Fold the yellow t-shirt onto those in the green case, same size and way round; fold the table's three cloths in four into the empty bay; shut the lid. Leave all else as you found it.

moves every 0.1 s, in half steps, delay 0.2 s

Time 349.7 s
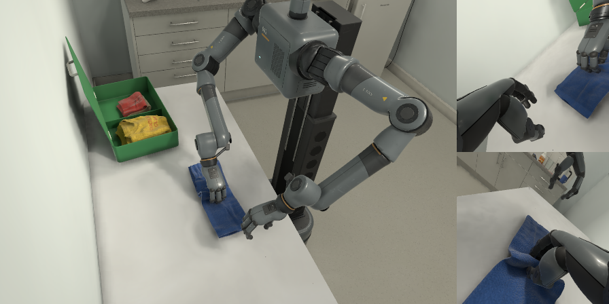C545 R507774464500600499535499406010t516537621i525563624m506564624r486560621e491692569 L540745410494600499597506522046t516484623i526422625m506422624r485422621e632642430

Rt503511497
Ri499492498m500495499
Ri499491497r500498500
Rt503512496m500494498
Ri499490497r500498500
R498496501500500500500i499491497
R498486501
R498472501498500499500
R500458500
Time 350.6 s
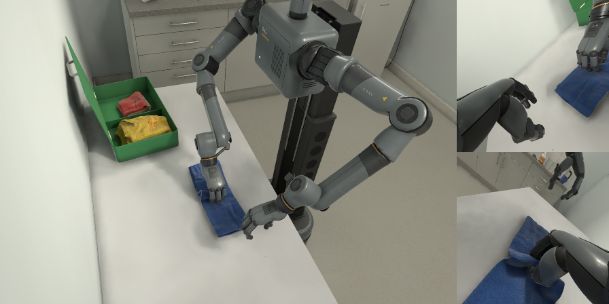C545 R507773465500600499535499406007t516538622i525562624m506562624r486558621e491692569 L540745410494600499597506522046t516484623i526422625m506422624r485422621e632642430

R499448502496502499500
R498440501494502498500
R495440503494504498500
R495438503495504496500e480482519
R495440503497502497500e478478516
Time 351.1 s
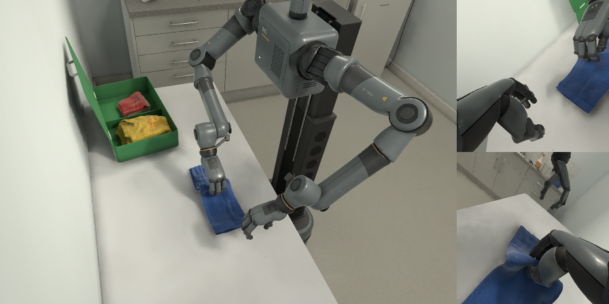C545 R507761465501600495534495406007t516538622i525561624m506562624r486558621e487689574 L540745410494600499597506522046t516484623i526422625m506422624r485422621e632642430

R493440502494504498500e482482518
R493442504492508498500e490492526
R491440508492512498500
R488440513490516497500
R485440514490516499500
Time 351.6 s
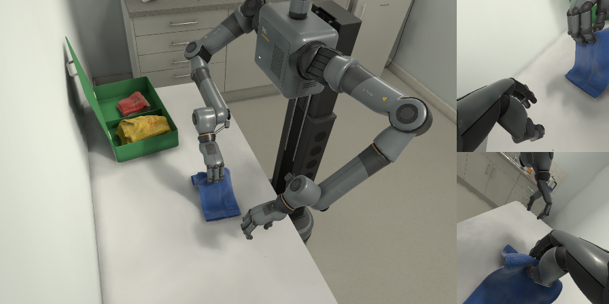C545 R505745465503599490528489405007t515538622i525561624m506562624r486558621e482685579 L540745410494600499597506522046t516484623i526422625m506422624r485422621e632642430

R482442518490516499500
R480442517490516497500
R478448518490516497500
R477452520490516499500
R477458522490518499500
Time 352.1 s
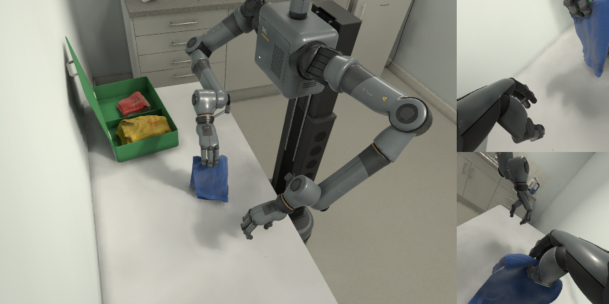C545 R500729469503598480513480403007t515538622i525561624m506562624r486558621e482686590 L540745410494600499597506522046t516484623i526422625m506422624r485422621e632642430

R474460523492520500500
R472462525493522502500
R471464527493524502500
R468466530491524501500
R465468531491524501500
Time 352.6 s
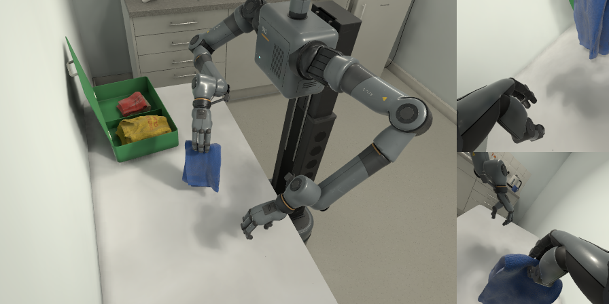C545 R493718475498596472496472404007t515538622i525561624m506562624r486558621e485688600 L540745410494600499597506522046t516484623i526422625m506422624r485422621e632642430

R462470534493524502500
R461470538493524502500
R459474540493524502500
R457476539493522502500
R459480538493520502500t504512496
